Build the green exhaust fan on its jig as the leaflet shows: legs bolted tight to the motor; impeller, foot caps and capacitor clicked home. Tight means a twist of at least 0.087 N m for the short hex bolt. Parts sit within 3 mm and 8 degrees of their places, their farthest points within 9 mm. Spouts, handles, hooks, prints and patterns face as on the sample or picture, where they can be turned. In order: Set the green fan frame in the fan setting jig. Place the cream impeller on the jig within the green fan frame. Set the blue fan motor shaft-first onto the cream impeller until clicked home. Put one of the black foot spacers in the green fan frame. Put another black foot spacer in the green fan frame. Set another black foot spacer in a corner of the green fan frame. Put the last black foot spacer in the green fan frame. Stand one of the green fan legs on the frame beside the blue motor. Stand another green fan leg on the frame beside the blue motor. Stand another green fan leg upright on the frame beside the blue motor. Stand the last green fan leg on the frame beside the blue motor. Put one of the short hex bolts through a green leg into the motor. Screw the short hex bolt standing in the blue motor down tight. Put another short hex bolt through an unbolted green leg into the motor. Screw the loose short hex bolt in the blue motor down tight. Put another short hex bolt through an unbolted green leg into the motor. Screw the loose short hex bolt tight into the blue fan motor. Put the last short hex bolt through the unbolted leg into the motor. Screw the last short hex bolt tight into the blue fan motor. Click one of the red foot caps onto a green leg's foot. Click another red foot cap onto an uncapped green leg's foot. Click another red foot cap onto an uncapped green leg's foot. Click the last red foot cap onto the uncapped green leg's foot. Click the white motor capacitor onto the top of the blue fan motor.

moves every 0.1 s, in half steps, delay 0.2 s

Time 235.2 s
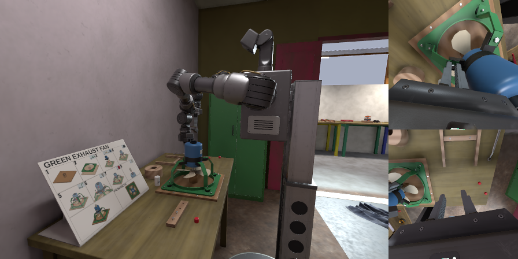C508 R502543585500600500507500600036e552454613 L489578522508599487540485409009e483477477

L500498500496442507500
L500498500493390514500
L498498499490380515500
L500498500490380515500
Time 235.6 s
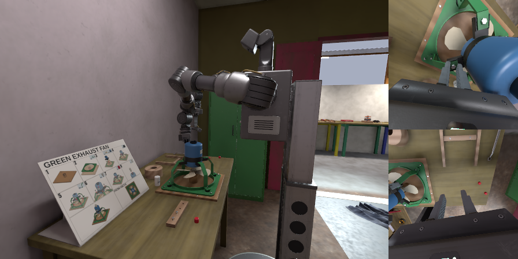C508 R502543585500600500507500600036e552454613 L489578522507599487506486401015e484475478

L500498500491380518500
L501498498491382518500
L500498500489380517500e496516498
L500498500490380515500e500500500
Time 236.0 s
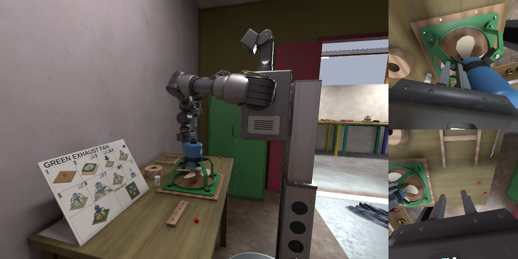C508 R502543585500600500507500600036e552454613 L489577522508599487577485438015e481481476

L500498500490380515500e500498500
L500498500491382518500e500498500
L502500501491380518500e500498500
L503500499491380518500e500502500
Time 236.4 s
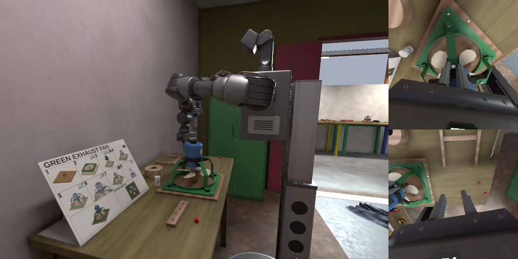C508 R502543585500600500507500600036e552454613 L489577522508599486598494517015e481482476

L501500498490380515500e500500500
L500500500490380515500e498504499
L500500500490380515500e500500500
L500500500491380518500e500498500
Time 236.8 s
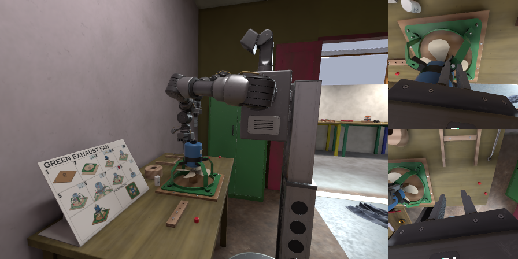C508 R502543585500600500507500600036e552454613 L489577522507599487554507584015e480483476

L500500500491382518500e500500500
L500500500490382515500e500500500
L501502498490378515500e500502500
L499502497489378517500e500498500
